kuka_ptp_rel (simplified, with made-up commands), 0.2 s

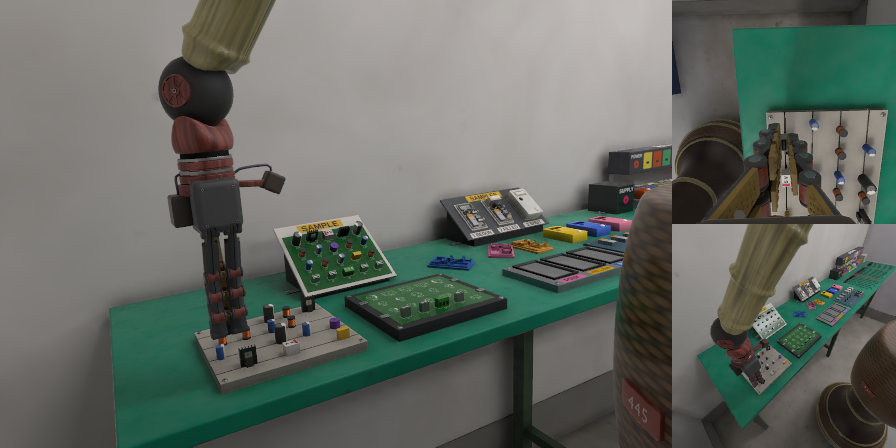R joints 14 31 33 80 0 36 -45, 628 -145 885, 0 0 -100, 52 -86 0, 7. Torso joints 287. Base. Camera 438 401 1111, 8 -98 -20, -100 -6 -7

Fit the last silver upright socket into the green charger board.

PTP_REL {A1 2.71, A2 -3.84, A3 1.66, A4 4.31, A5 -0.02, A6 -2.13, A7 -2.69}
GRIP(0.0)
